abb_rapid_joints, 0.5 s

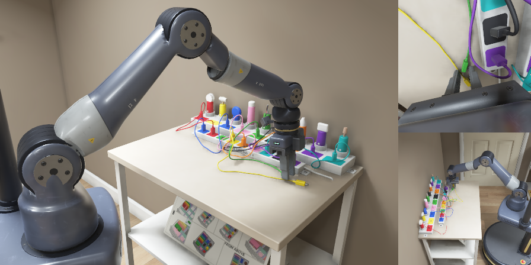R joints -9 57 58 -8 62 73, 650 66 22, 7 -11 -99, 87 50 0, 23. Torso joints 435. Base. Camera 151 -653 481, 29 88 -37, 95 -31 0
MoveAbsJ [-9.0,57.0,58.2,-7.9,62.0,72.9], vmax, fine, tool0;
g_MoveTo 22.7;
Set_torso [435.3];
Set_base [0.0,0.0,0.0];

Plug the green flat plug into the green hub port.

MoveAbsJ [-10.4,57.4,56.7,-7.9,63.3,74.2], vmax, fine, tool0;
Set_base [-0.1,0.1,0.0];
